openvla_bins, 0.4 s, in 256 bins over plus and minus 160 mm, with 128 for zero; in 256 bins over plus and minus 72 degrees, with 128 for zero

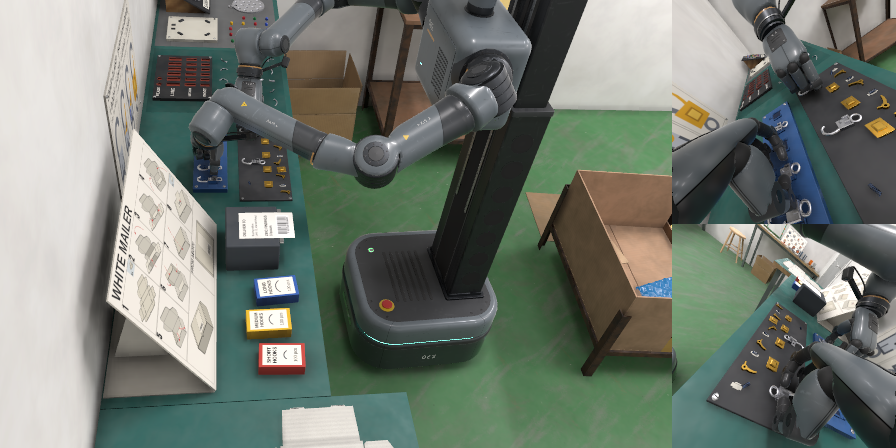R -216 -243 1702, -10 71 70, -2 70 -71, 4, tips 17 31 108, 25 59 109, 6 44 71, -13 40 63. L -298 -139 1573, -10 73 68, 30 67 -67, 9, tips 17 -28 108, 25 -64 109, 6 -43 73, -13 -40 64. Camera 1040, 11 -71 -69

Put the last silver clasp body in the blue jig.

104 115 110 128 129 129 0 128 128 128 128 128 128 128 128 126 128 128 126 158 114 124 127 131 131 24 128 128 128 128 128 128 128 128 129 128 128 129
